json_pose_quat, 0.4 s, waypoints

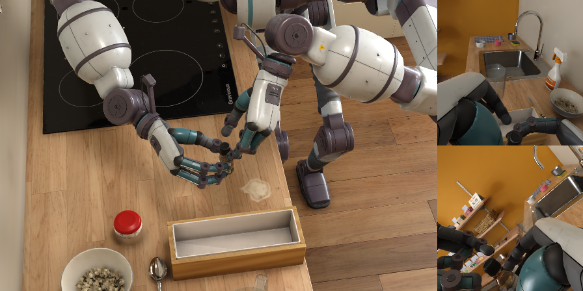R 647 -338 176, 21 95 -22, 98 -21 1, 25, tips 22 36 153, 30 81 154, 5 81 154. L 648 -319 235, 1 -55 -84, -100 -2 1, 26, tips 22 -26 153, 22 -91 154, 9 -54 93. Camera 1590 -457 1418, -62 7 -78, 14 99 -2
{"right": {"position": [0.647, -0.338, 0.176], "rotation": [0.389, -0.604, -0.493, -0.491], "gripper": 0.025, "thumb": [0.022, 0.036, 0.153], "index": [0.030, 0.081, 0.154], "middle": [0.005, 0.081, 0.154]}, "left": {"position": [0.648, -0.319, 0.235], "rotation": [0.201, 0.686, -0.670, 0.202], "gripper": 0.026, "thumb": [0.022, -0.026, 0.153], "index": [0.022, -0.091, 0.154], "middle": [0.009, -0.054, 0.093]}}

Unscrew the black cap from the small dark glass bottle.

{"right": {"gripper": 0.010, "thumb": [0.023, 0.058, 0.147], "index": [0.030, 0.068, 0.150], "middle": [0.006, 0.074, 0.151]}, "left": {"position": [0.650, -0.328, 0.239], "rotation": [0.076, 0.633, -0.768, 0.059], "middle": [0.009, -0.054, 0.092]}}
